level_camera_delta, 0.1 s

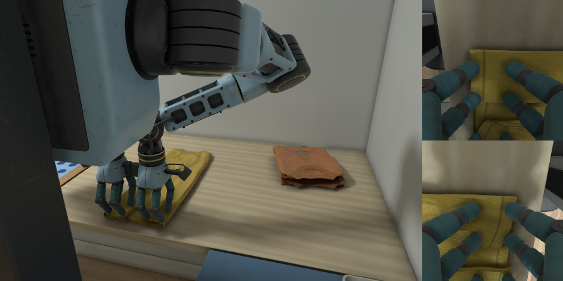R -138 437 623, 0 100 0, -28 0 -96, 23, tips 18 -20 131, 19 19 131, -19 20 131, -19 -20 131. L -239 436 653, 0 100 1, 27 -1 96, 24, tips 19 20 131, 19 -20 132, -19 -20 131, -19 20 132. Base. Camera 465, -1 38 93, 100 2 0

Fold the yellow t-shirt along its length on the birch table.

R500507501500500500501t500500500m500500500r500500500 L500508501500500500499t500499500i500500500m500500500r500500500 B500500500
